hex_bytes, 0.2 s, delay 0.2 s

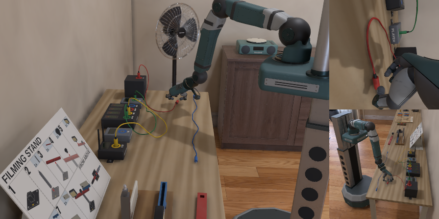R 71 677 1807, 4 78 63, -100 0 6, 17, tips 17 25 106, 17 69 107, 7 43 74. Base. Camera 698, 0 38 93, 100 -1 0

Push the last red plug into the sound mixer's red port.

82B802835800800800D31800800800800800800800800800800800800
